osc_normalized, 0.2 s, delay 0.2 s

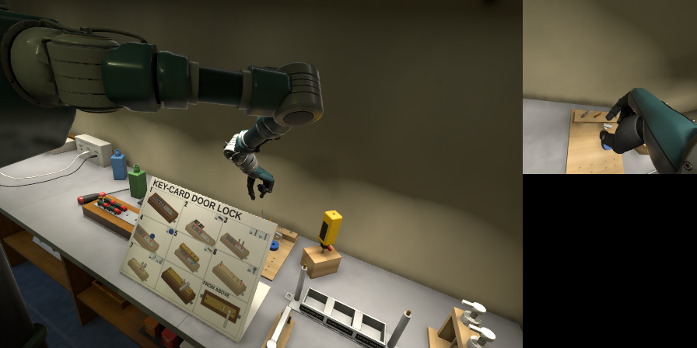R 483 -396 175, -2 -1 -100, 69 -73 0, 10, tips 15 29 124, 15 65 125, 6 44 74, -10 40 66, -21 39 59. Base. Camera -308 -490 637, 90 10 -42, 17 -98 11

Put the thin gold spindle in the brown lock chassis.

[0.042, -0.102, -0.121, 0.007, 0.002, 0.227, 0.79, 0.000, 0.000, 0.000, 0.000, 0.000, 0.000, 0.000, 0.000, 0.000, 0.000, 0.000, 0.000, 0.000, 0.000, 0.000, 0.000, 0.000, 0.000]
